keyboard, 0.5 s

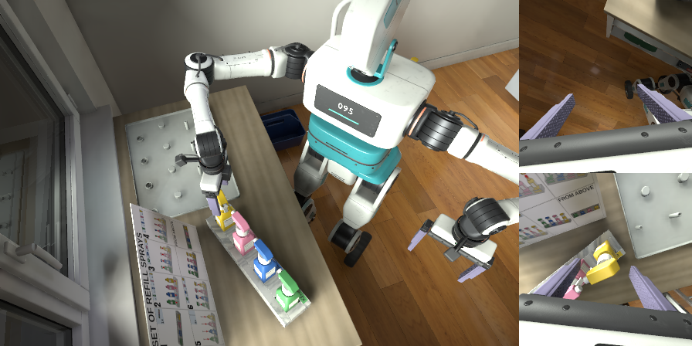R -142 944 550, 0 100 0, 15 0 99, 100. L 451 914 330, 0 100 0, -78 0 63, 128. Base. Camera 1168, -2 83 56, 100 2 0

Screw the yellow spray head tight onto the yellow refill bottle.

R> q60
